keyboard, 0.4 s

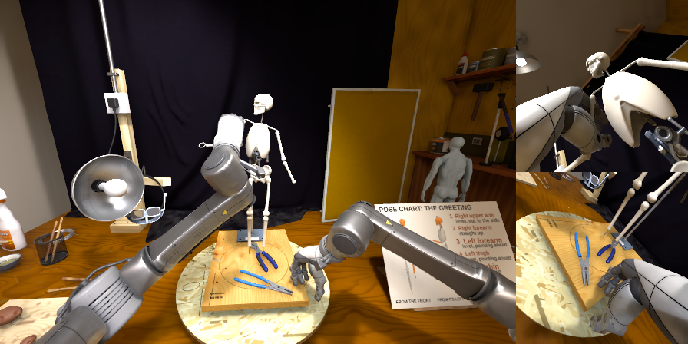R 135 457 472, 3 100 -6, -51 7 86, 53, tips 13 18 134, 26 90 136, 6 85 136, -11 84 131. L -73 54 649, -14 21 97, -11 97 -23, 17, tips 16 -34 134, 23 -69 136, 6 -65 135, -11 -66 131. Base. Head 0 15. Camera 543, 0 26 97, 100 0 0

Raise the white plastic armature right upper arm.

R> a1 r1 x15 index -1 -5 -1 middle 0 -1 -1 L> a4 w2 q1 j2 x2 thumb -1 6 0 index -1 8 -1
